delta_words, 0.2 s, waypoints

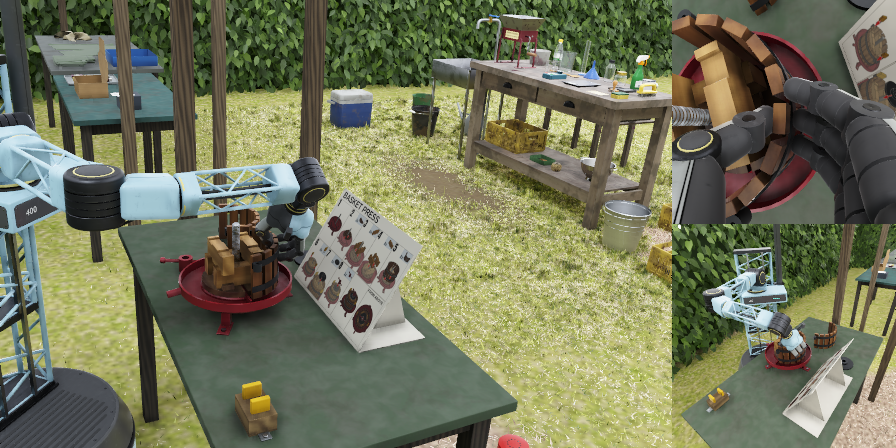R -114 728 1590, -28 82 50, 96 27 9, 10, tips 0 -16 175, 30 8 177, 0 17 177, -30 18 177. Base. Camera 909, 2 38 92, 100 -6 0

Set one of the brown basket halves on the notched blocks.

R left 4 down 7 near 2 tipaway 0 close 10t500511495i500495498m500493497r500494498 B499500500
